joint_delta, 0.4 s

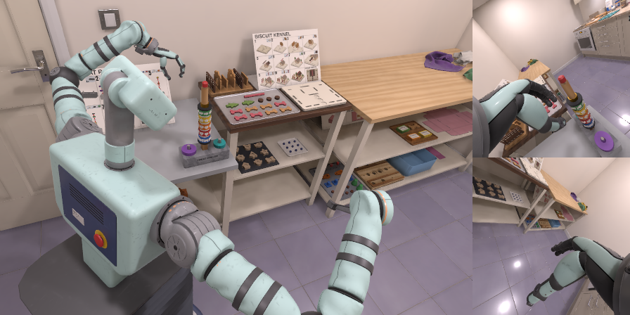R joints -10 83 42 109 110 -90 39, 430 -498 268, 0 0 -100, 100 0 0, 81, tips 13 -10 103, 18 89 104, 3 90 105. L joints 63 88 -20 97 138 -83 26, 520 305 388, 1 -32 -95, -84 51 -18, 32, tips 13 -17 104, 20 -62 105, 5 -62 105. Torso joints 188. Base. Camera -212 -526 942, 62 43 -65, 62 -78 8

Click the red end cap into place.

R502503493498498504500500t500500500i500500500 L070645771515633687368501t500499500i500499501m499500500 B500500500
